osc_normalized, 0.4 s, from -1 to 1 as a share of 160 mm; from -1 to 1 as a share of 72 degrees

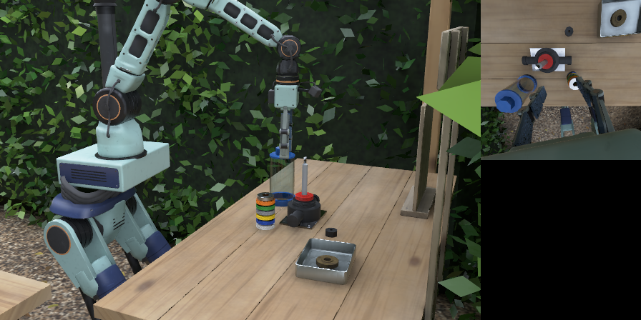R 490 134 988, -1 0 -100, 18 -98 0, 72. Base. Camera 877 -1241 1344, -34 90 -26, 93 35 -1

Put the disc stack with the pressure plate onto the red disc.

[-0.212, -0.247, -0.392, 0.000, 0.000, 0.000, -0.05, 0.000, 0.000, 0.000]
